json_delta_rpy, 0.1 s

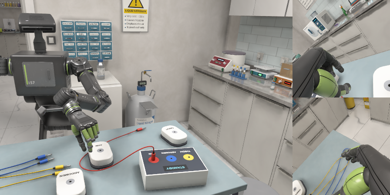R 473 -157 363, 43 70 -58, 66 -68 -33, 96, tips 15 -12 123, 21 106 124, 4 106 125, -13 107 122, -28 104 102. L 691 310 153, 30 23 -93, -74 -56 -38, 15, tips 15 -26 125, 15 -69 126, 6 -43 74, -10 -40 66, -22 -39 60. Base. Camera 1401 403 608, -93 15 -35, 15 99 3

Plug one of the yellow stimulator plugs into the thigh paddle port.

{"right": {"position": {"x": -0.5, "y": -0.8, "z": 0.1}, "rotation": {"roll": 0.1, "pitch": 0.0, "yaw": 0.0}}, "left": {"position": {"x": -0.3, "y": -0.6, "z": 0.5}, "rotation": {"roll": 0.2, "pitch": 0.0, "yaw": 0.0}}, "base": {"forward": 10.7, "left": -8.5, "turn_left": 0.0}}
